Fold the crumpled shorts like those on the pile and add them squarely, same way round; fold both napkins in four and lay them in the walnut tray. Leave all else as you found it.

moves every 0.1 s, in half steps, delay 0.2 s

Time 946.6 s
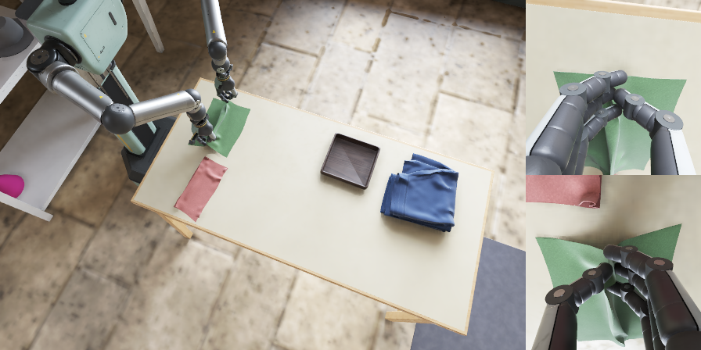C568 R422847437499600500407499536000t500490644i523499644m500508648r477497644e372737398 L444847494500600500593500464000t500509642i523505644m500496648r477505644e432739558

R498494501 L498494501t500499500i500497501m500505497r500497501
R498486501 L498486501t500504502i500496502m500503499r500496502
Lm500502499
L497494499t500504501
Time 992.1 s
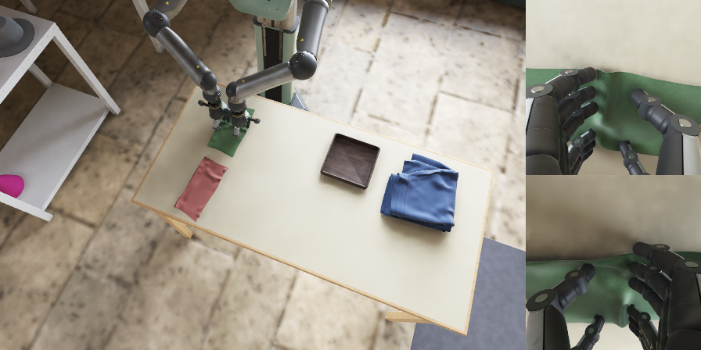C568 R438856464504600499535500594037t500470645i523529646m500525646r477524647e389745508 L461857454498600502466502406037t500529645i523474646m500474647r477476647e526747456

Ri500495500m500495500r500495500 Lt500495500i500505500m500505500r500505500
Rt500505500i500495500m500495500r500495500 Lt500495500i500504500m500505500r500505500
Rt500505500i500495500m500495500r500495500 Lt500496500i500504500m500505500r500505500
Rt500505500i500495500m500495500r500495500 Lt500496500i500504500m500504500r500505500
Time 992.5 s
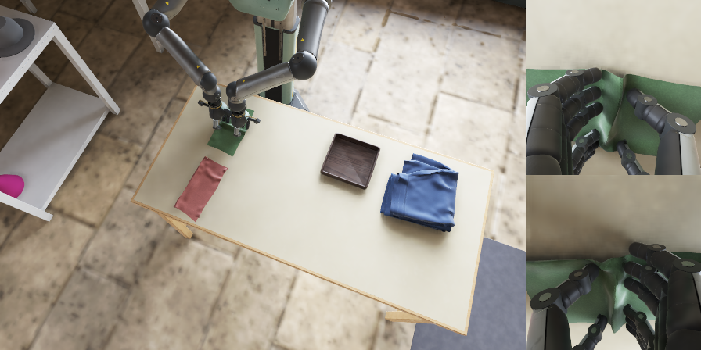C568 R438856464504600499535500594027t500475645i523525646m500519647r477518647e389745508 L461857454498600502466502406027t500524645i523479646m500479646r477482647e526747456

Rt500505500i500495500m500495500r500495500 Lt500496500i500504500m500504500r500505500
Rt500505500i500495500m500495500r500495500 L502508503t500496501i500504501m500504501r500505500
Rt500505500i500496500m500495500r500495500 L502506503t500496501m500504501r500505500
Rt500505500i500496500m500495500r500495500 Lt500496501i500504501m500504501r500505500
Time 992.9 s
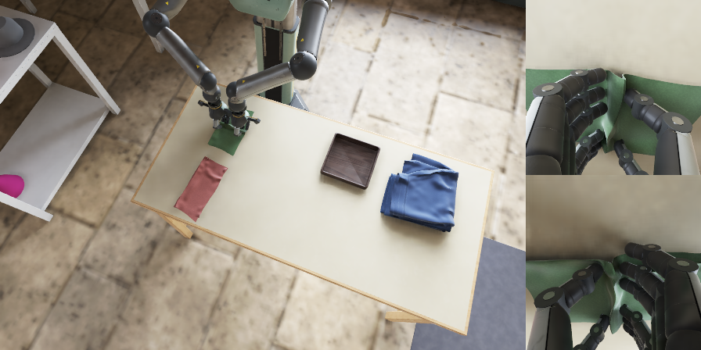C568 R438856464504600499535500594017t500479645i523521646m500514647r477513647e389745508 L461857454498600502466501406018t500520645i523484646m500484646r477488647e526747456

Rt500505500i500496500m500495500r500495500 Lt500495500i500505500m500505500r500505500
R499508503t500505500i500496500m500495500r500495500 Lt500494500i500505500m500506500r500505500
Rt500505500i500496500m500495500r500494500 Lt500494500i500505500m500506500r500506500
R500506504t500499500i500496500m500495500r500494500 L502506503t500494500i500505500m500506500r500506500
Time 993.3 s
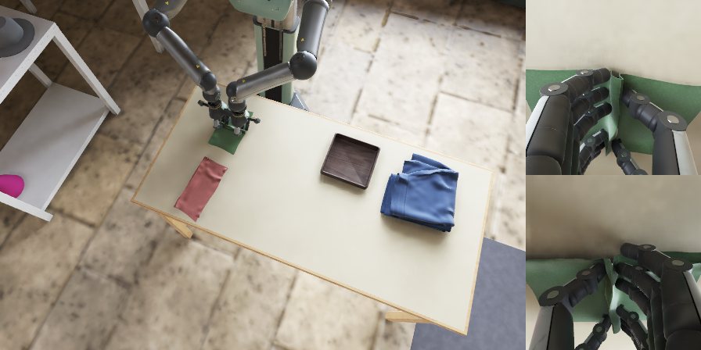C568 R438856464504600499535500594008t500484645i523516646m500509647r477507647e389745508 L461856454498600502466501406010t500516645i523489647m500488647r477493647e526747456

Rt500499500i500495500m500494500 Lt500499500i500505500m500506500
Ri500495500m500494500 L503506501t500500499i500505500m500504499
Ri500495500m500499500 Li500505500m500502499
Ri500495500 Lt500497499i500503500m500503499r500502499
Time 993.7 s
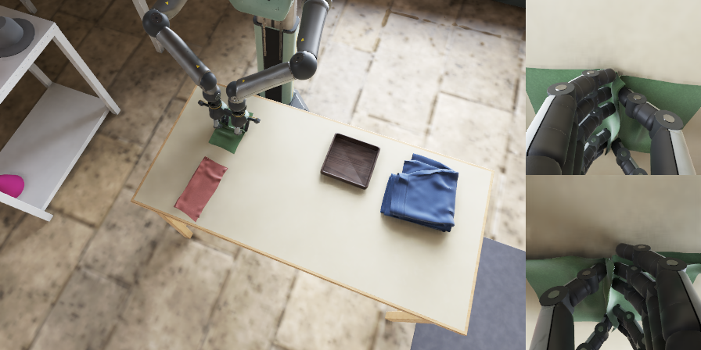C568 R438856464504600499535500594003t500484645i523511646m500505647r477502647e389745508 L461856454498600502466501406004t500514646i523494647m500492648r477498648e526747456

Ri500495500 Lt500493498i500501499m500505498r500504498
Ri500495500 L503506501t500488496i500503498m500507498r500506497
Ri500495500 Lt500486494i500504497m500508496r500508496
Ri500500499m500499500r500498499 Lt500488495m500509497r500507497
